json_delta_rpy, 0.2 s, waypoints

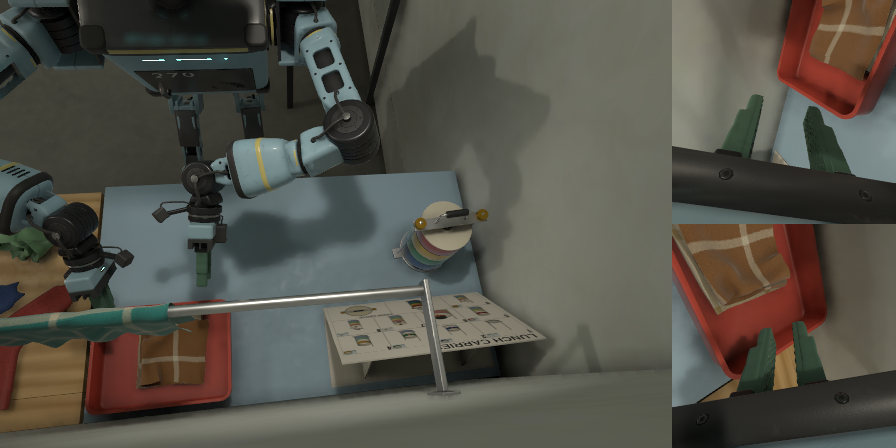R 639 -202 159, 70 9 -71, 72 -4 70, 18. L 590 3 207, 84 -11 -53, -53 0 -85, 39. Base. Camera 831 164 1106, -35 14 -93, 12 99 10

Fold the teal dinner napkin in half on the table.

{"right": {"position": {"x": -7.6, "y": -6.3, "z": 12.8}, "rotation": {"roll": -0.8, "pitch": -8.2, "yaw": -0.9}, "grip": 0.19}, "left": {"position": {"x": 3.8, "y": -2.1, "z": 4.2}, "rotation": {"roll": 0.2, "pitch": -5.5, "yaw": 0.2}}}
